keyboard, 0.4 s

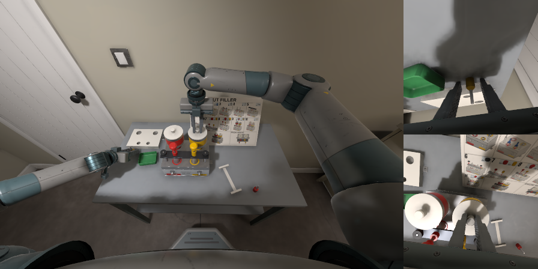R -19 473 442, 0 100 0, 100 0 -2, 20. L -421 682 461, 7 71 70, -99 0 10, 46. Base. Head 0 49. Camera 704, 0 75 66, 100 0 0

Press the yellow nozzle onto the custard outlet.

R> x20 L> f1 w1 x40
